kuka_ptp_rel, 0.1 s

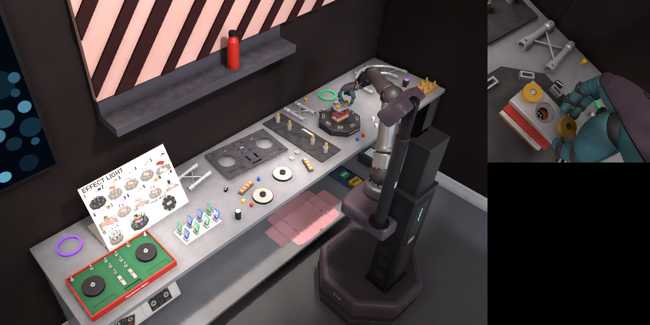R joints 48 31 8 75 29 55 -65, 544 -316 140, -2 -1 -100, 98 18 -2, 33, tips 15 23 124, 24 71 125, 6 70 125, -10 41 66, -21 39 60. Torso joints 444. Base. Camera -707 1462 1588, 57 -48 -67, -65 -76 -1

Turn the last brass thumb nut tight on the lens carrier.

PTP_REL {A1 -0.29, A2 4.68, A3 1.85, A4 -7.62, A5 -2.32, A6 9.27, A7 -7.18}
GRIP(33.2)
